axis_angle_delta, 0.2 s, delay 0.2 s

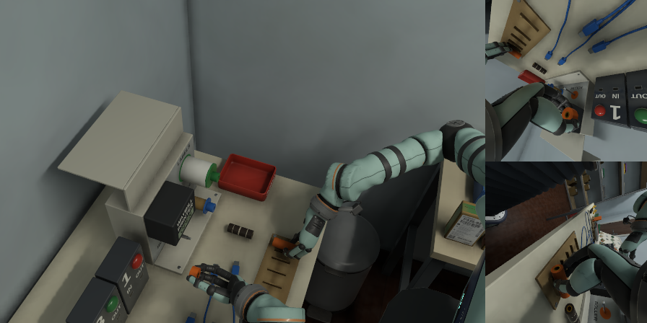R 418 -122 25, 46 11 -88, -23 97 0, 16, tips 13 24 104, 17 54 104, 3 52 106. L 511 110 165, 98 22 0, -17 73 67, 20, tips 13 -22 105, 18 -55 105, 4 -56 105. Base. Camera 245 416 968, 33 -56 -76, -84 -54 3

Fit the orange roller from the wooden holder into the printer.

right position: 0.7 0.8 3.5; gripper: 0.1; thumb: 0.1 1.6 -0.5; index: 0.0 -0.7 -0.2; middle: 0.1 -0.9 -0.4
left position: 0.0 0.0 0.0; gripper: 0.5; thumb: 0.0 -0.9 -0.2; index: 0.0 0.5 -0.2; middle: 0.0 0.5 -0.1
